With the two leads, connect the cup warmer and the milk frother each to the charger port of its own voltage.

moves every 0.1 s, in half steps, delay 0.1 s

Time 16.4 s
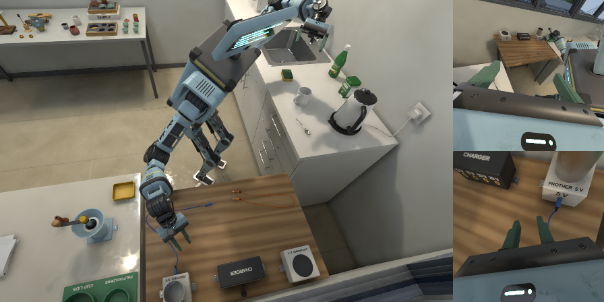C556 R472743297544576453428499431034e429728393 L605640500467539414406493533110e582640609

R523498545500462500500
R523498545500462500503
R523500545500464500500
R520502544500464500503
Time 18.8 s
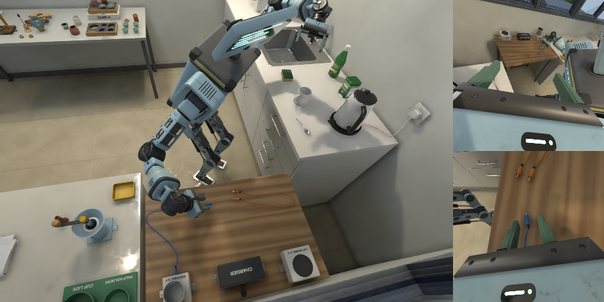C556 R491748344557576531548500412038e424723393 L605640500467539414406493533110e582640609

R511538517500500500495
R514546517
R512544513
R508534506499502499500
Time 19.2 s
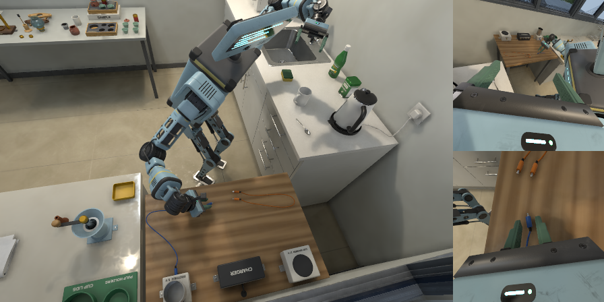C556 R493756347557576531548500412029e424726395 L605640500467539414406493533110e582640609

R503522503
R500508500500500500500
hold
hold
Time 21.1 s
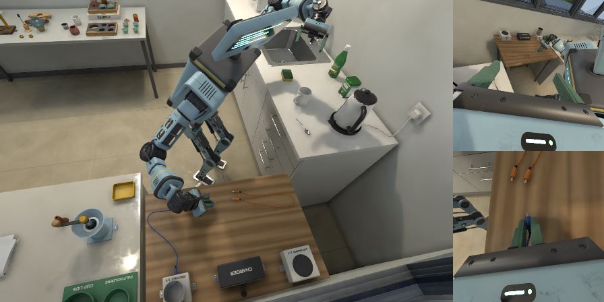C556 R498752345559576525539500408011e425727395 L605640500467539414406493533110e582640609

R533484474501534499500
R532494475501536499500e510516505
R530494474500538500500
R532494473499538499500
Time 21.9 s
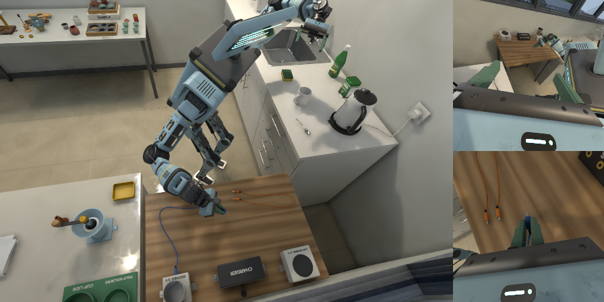C556 R512747334564576490485500401011e428729394 L605640500467539414406493533110e582640609

R528498474500536500500
R529498475500538500500
R529498475500538500500e523508487
R528500474500536500500e527510485
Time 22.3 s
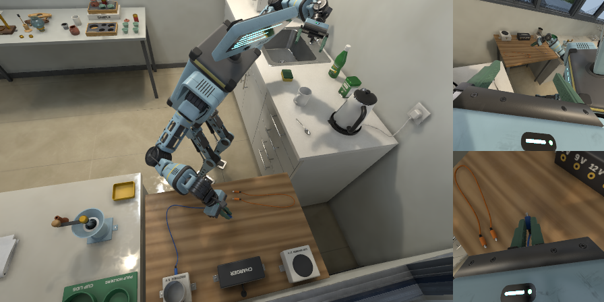C556 R519747328559576473458500409011e431729392 L605640500467539414406493533110e582640609

R528502474500536500500
R528502474500536500500
R528504474500536500500
R528504474500538500500
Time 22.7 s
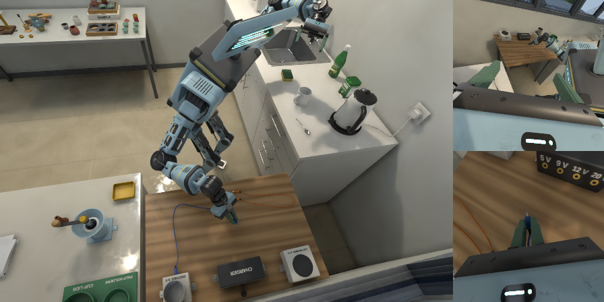C556 R525747322549576458435500424011e438731388 L605640500467539414406493533110e582640609

R529504475500538500500
R528506477500536500500
R526508475500536500500
R526506475501536499500
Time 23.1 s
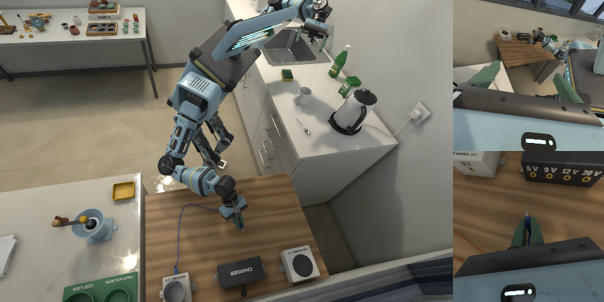C556 R531748317535576446416500445011e447732383 L605640500467539414406493533110e582640609

R529508473501536499500e557502479
R528518457500534500500e553484469
R526526443500532500500e549472465
R518524447500522500500e538472470
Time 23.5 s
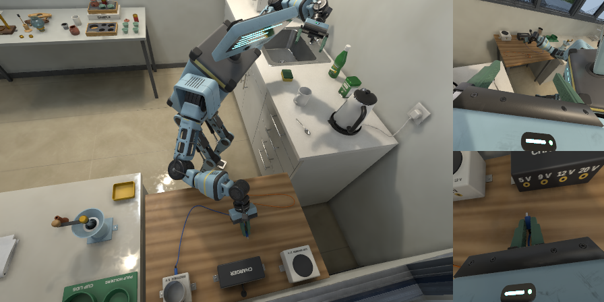C556 R538752309519576439405500470011e460731378 L605640500467539414406493533110e582640609

R512518461500514500500e525478479
R505510482e510488490
hold
hold
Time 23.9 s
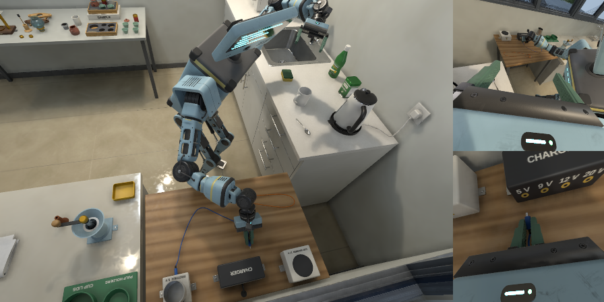C556 R540755302514577437402500479011e466726373 L605640500467539414406493533110e582640609

hold
R502500482500502500500e506488492
R504502466e510476482
R505500462e512472481
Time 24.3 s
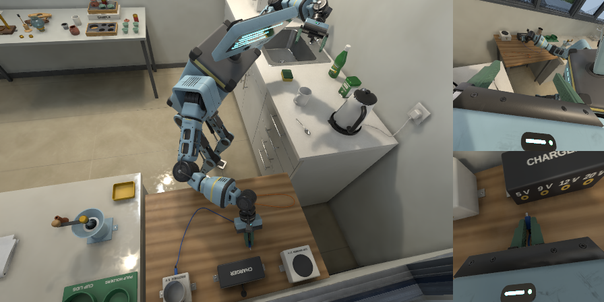C556 R540755299513577437402500480011e467725372 L605640500467539414406493533110e582640609

R504500466e512474483
R502498473499502499500e512482489
R505500482
R503500486500500500500
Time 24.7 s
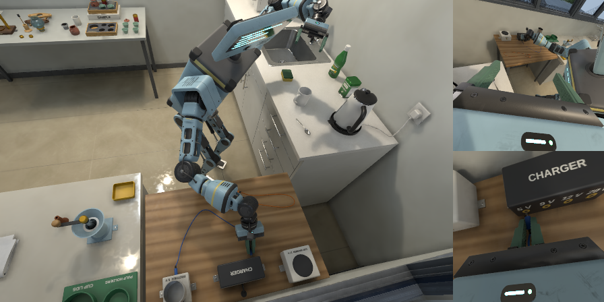C556 R541755293513576437402500480011e469720369 L605640500467539414406493533110e582640609

R502500484
R502500482
R502498479
R502498476
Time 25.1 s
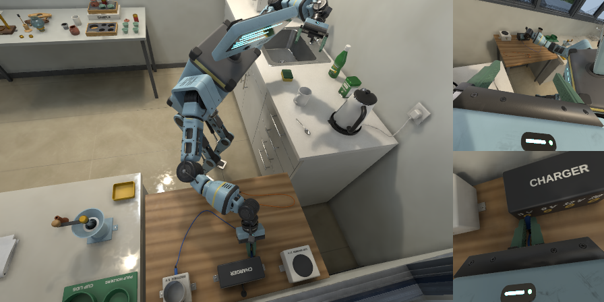C556 R542755290513577438402500480011e472720369 L605640501467539414406493533110e582640609

R499498476
R501498475
hold
hold
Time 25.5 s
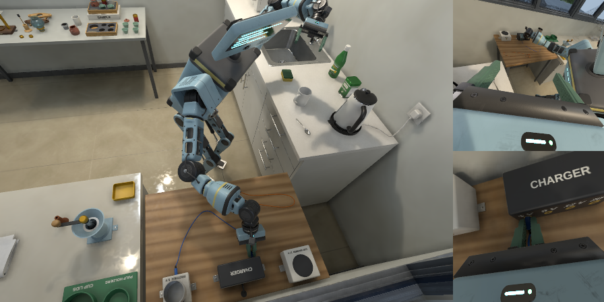C556 R542755290513578439402500480011e474719368 L605640501467539414406493533110e582640609

R500498483
R499498490e489494497
R500498497e485490495
R500498503e487490495
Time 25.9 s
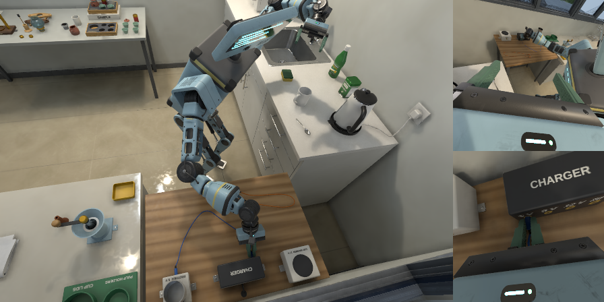C556 R542755290513578438402500480011e472719368 L605640500467539414406493533110e582640609

R500498503
hold
R500498503
hold
R500498503500500500516
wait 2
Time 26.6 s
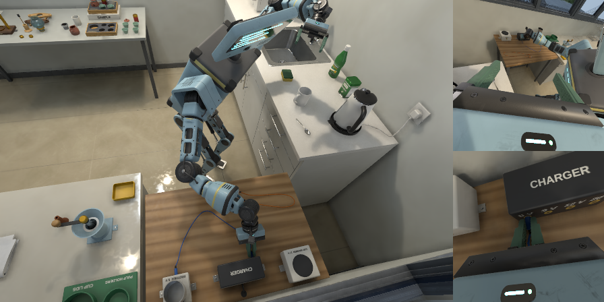C556 R542755290513576437402500480011e471717367 L605640500467539414406493533110e582640609

hold
hold
hold
R500498503
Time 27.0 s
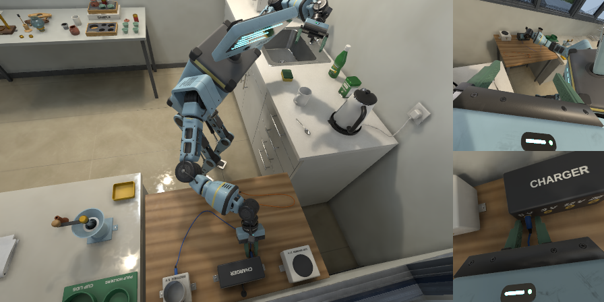C556 R542755290513576437402500480027e471717367 L605640500467539414406493533110e582640609

R498484510
R498464518
R496442534500498500503
R500430552500492500511
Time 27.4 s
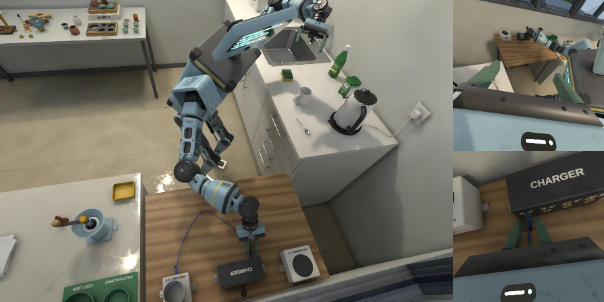C556 R542751292513576437402500480027e469716367 L605640500467539414406493533110e582640609

R512442568499480499500
R526462583499470499510
R534478589499466499500
R536484590497464500510
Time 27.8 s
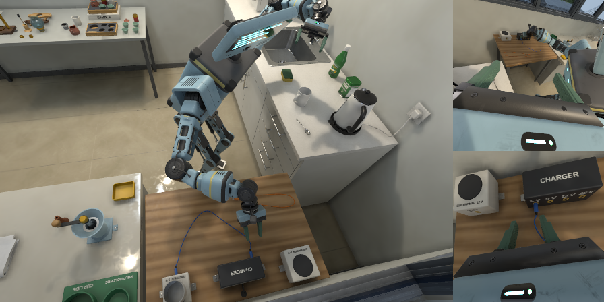C556 R544739307522576438406501467048e460711366 L605640500467539414406493533110e582640609

R536486590499462499500
R536486590499462499510
R536486590499462499500
R536486590499462499510
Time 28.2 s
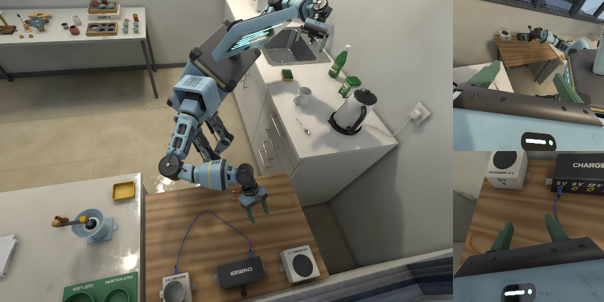C556 R551735327539574446418501442068e454707366 L605640500467539414406493533110e582640609

R536486590499462499500
R534486592499462499509
R534486592499462499500
R533486590499462499510
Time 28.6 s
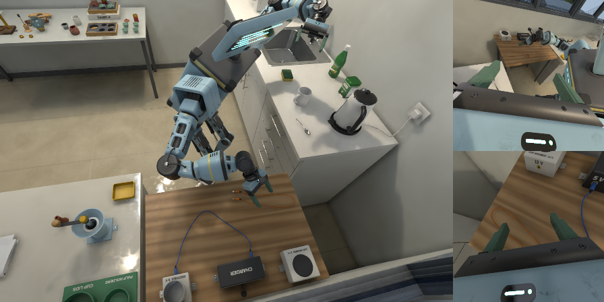C556 R558732347554573458438501421087e453706366 L605640500467539414406493533110e582640609

R533486590499462499500
R534486592500464497509
R531486589500464497500
R529488583499466499504
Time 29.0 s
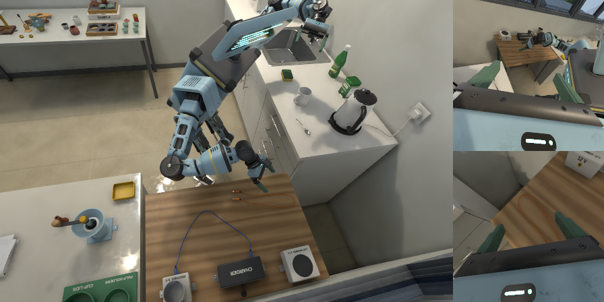C556 R565729368565572474462500407106e456709366 L605640500467539414406493533110e582640609

R521492563499474499500
R514494541499484499500
R508496520499492499500
hold
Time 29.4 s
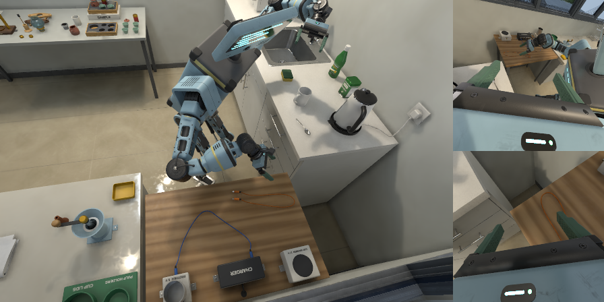C556 R569727382569571486481499402110e462713367 L605640500467539414406493533110e582640609

R500500500
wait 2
B500500496
B500499489
B501497482
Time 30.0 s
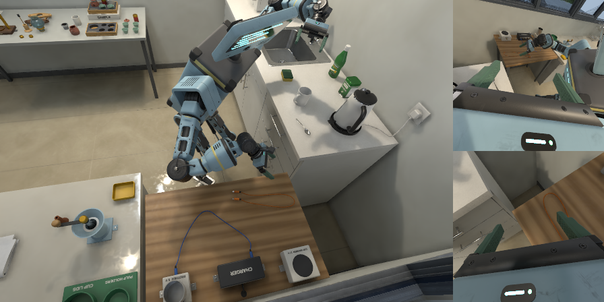C556 R569727382570570487482499402110e462713367 L605640500466539414406493533110e583640608

B501496475
B501496468
B501495461
B501494454
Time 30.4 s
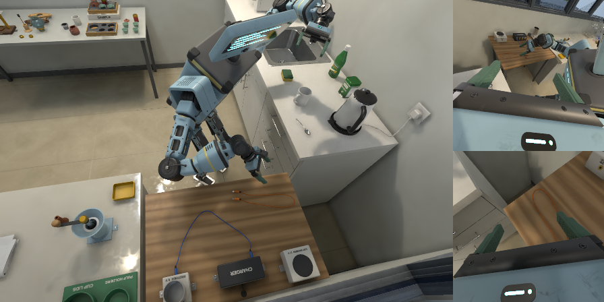C556 R559727375569570482475499403110e451713368 L604640490460539417409493540110e590640600

B501494448
B501493443
B502492437
B502492433
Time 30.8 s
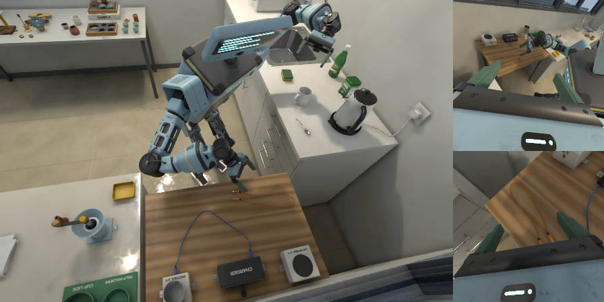C556 R537727364565570471460499408110e429713373 L599640470448539424416493554110e602640581

B502491428
B502490425
B502490422
B501490420
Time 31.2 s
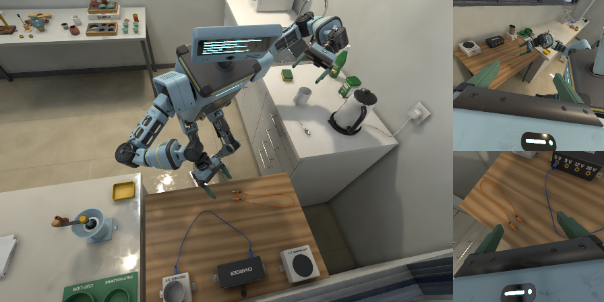C556 R504727353557570458441499419110e401713385 L588640443432539437430493571110e615640551

B501490419
B502490418
B502490418
B502489419
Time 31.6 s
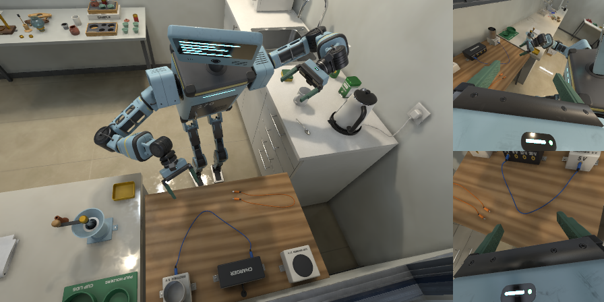C556 R464726350545570445423499436110e372713408 L567640417419539456450493586110e620640514

B502489419
B502490421
B501491424
B501491427
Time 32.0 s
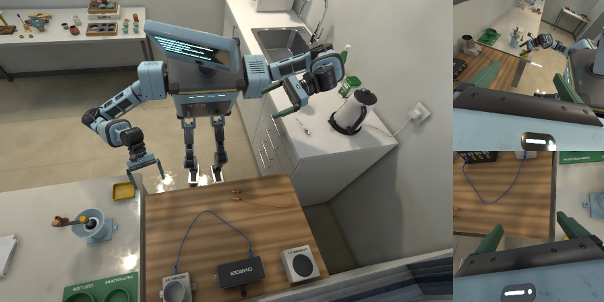C556 R425727357530570436410500457110e350713436 L541640396411539478473493596110e617640477

B502491430
B502492435
B502493440
B501493445
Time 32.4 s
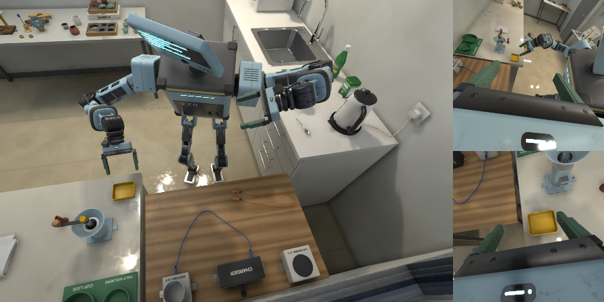C556 R393727371515570431403500478110e337713464 L515640384408539497494493600110e607640447

B501494451
B501495458
B501495464
B501496471
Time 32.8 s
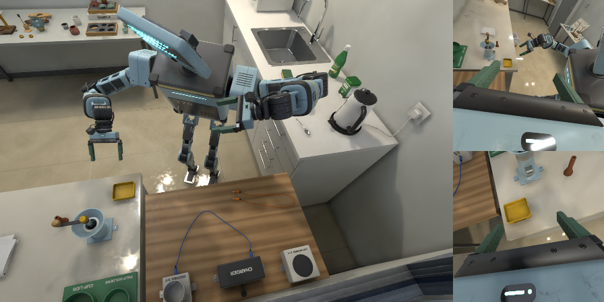C556 R373727385505570429400500493110e331713485 L495640379409539512509493599110e595640427

B501497478
B501498485
B500499492
hold
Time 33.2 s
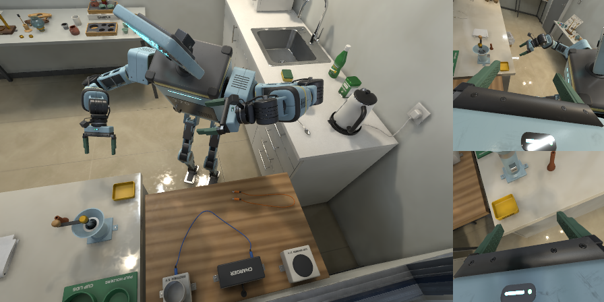C556 R364727392499570429400499500110e330713495 L486640378410539518517493598110e589640419

hold
hold
hold
L501502499500500500496
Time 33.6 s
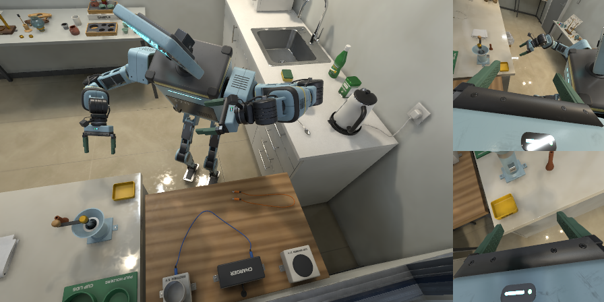C556 R364727393499570429400499501110e330713496 L486640378410539518517493598110e589640418

L507514493499500499500
L515532483499498496489
L525554471499498493500
L535570461497498491491
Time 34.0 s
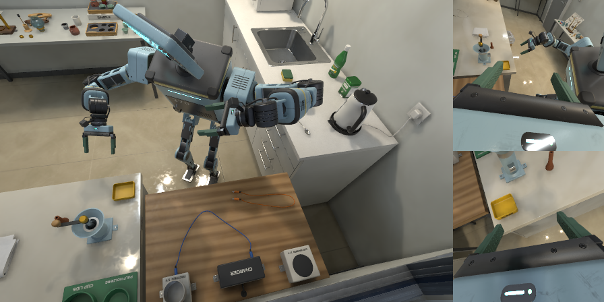C556 R364727393499570429400499501110e330713496 L487643376410540518516493598098e590642418

L539580457496498490500
L541584456497498489492
L541588459497496489500
L539590463497496489491
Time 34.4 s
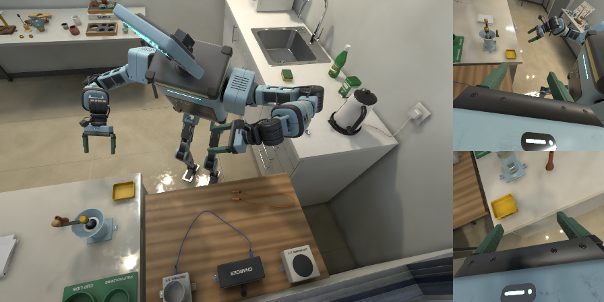C556 R364727393499570429400499501110e330713496 L496660367413547516514494599081e592648417

L541590467497498489500
L542590469495498489492
L542592471495496489500
L540592476497496489491
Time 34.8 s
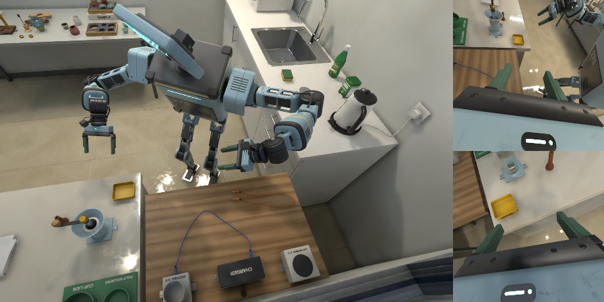C556 R364727393499570429400499501110e330713496 L505680360417554513512495599064e595655416

L540594479497498489500
L540594481496498490492
L539594486496496490500
L540596487497496489494
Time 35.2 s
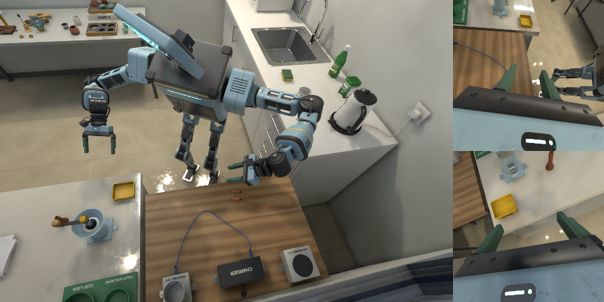C556 R364727393499570429400499501110e330713496 L514701355421561510509496599047e597661416

L540596490497496489500
L540596493496496487500
L538596497496498487500
L538596500496498487497
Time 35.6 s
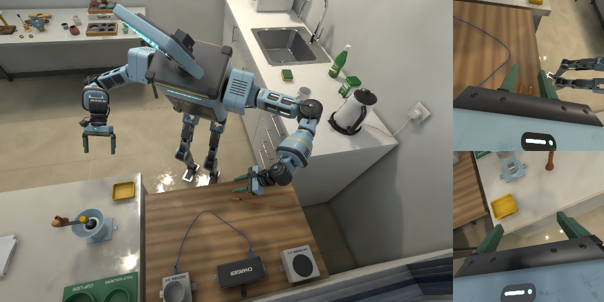C556 R364727393499570429400499501110e330713496 L523723353427568506506497600041e598667416

L537594501497496489500
L534584504496496490500
L527564502497498491500
L517542500497498494500
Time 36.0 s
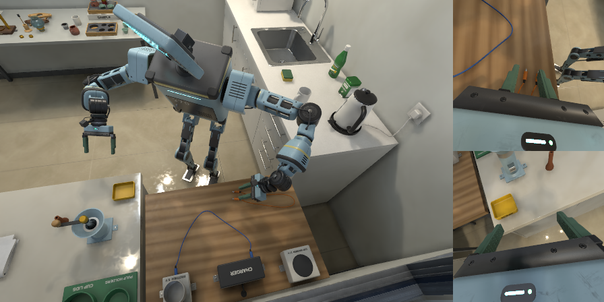C556 R364727393499570429400499501110e330713496 L531743354433574503504499600038e599671416

L507520502
L501506501
hold
hold
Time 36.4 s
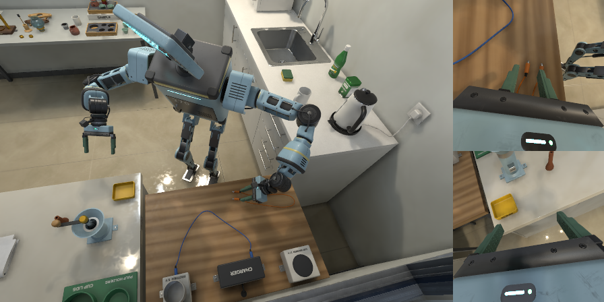C556 R364727393499570429400499501110e330713496 L533749354435576502503500600038e599672415

L492514500501500499494
L484530501501500499490
L479542501
L479546501
